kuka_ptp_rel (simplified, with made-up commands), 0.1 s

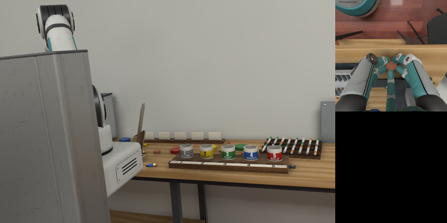R joints -44 42 95 -1 41 8, 478 401 15, 3 2 -100, 80 60 4, 23, tips 0 -19 146, 18 -6 147, 12 16 147, -12 16 147, -18 -6 147. Torso joints 683. Base. Camera -591 -510 427, 91 38 -18, 37 -92 -9

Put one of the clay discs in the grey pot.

GRIP(8.5)
